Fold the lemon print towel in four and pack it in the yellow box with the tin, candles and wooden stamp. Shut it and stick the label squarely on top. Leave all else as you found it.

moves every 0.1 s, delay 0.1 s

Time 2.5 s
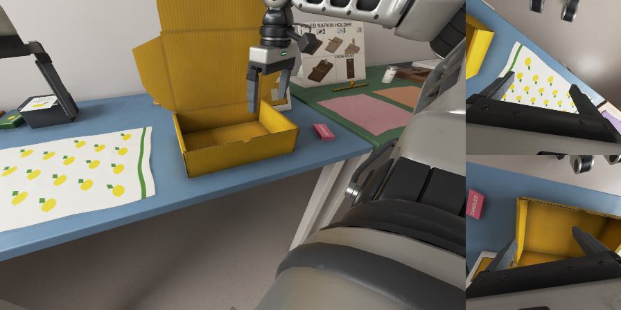C538 R523549367500600500428500430110e582505327 L429533310500600500428500430110e414491240 E456539

hold
E510501
E534503
E567506
E600509
E621511
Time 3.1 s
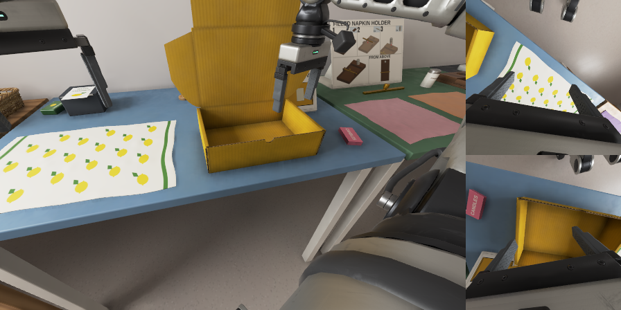C539 R545549362500600500418500443110e596504312 L442533321500600500418500443110e417491254 E465540

E627511
E616510
E590508
E554505
hold
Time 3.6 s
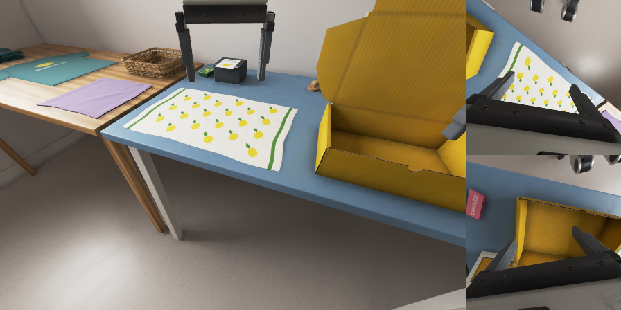C542 R609548314500600500400500500110e624503244 L501532338500600500400500500110e443490298 E500543

hold
hold
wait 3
R500499500 L500499500
R500495500e500495500 L500495500e500495500
R500489500e500488500 L500489500e500488500
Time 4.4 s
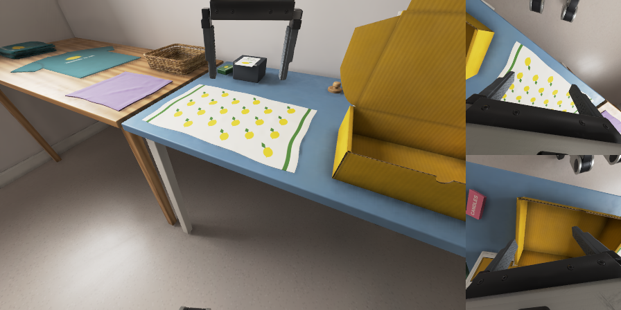C542 R613548308500600500400500505110e624503238 L507532338500600500400500505110e446490302 E503543

R500482500e500482500 L500482500e500482500
R500476500e499478500 L500476500e501479499
R500474500e499477500 L500474500e502478499
R500477500e500478500 L500477500e501479500
R500479500e500479500 L500479500e500479500
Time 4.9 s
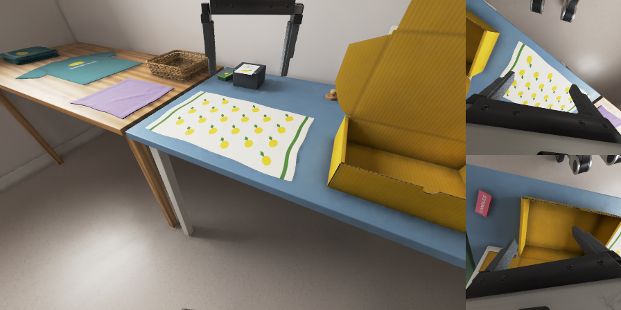C542 R613546308500600500400500505110e624502238 L507530338500600500400500505110e447489301 E503543

R500480500e500480500 L500480500e500479500
R500480500e500480500 L500479500e500480500
R500480500e500480500 L500480500e500480500
R500481500e500480500 L500482500e499480500
R500481500e500480500 L500482500e499480500
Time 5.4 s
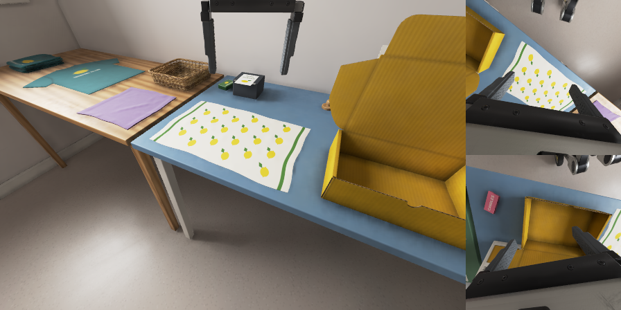C542 R613546308500600500400500505110e624502238 L507530338500600500400500505110e447489301 E503543

R500484500e501482500 L500484500e498481501
R500490500e502487500 L500490500e498486502
hold
R500500500
hold
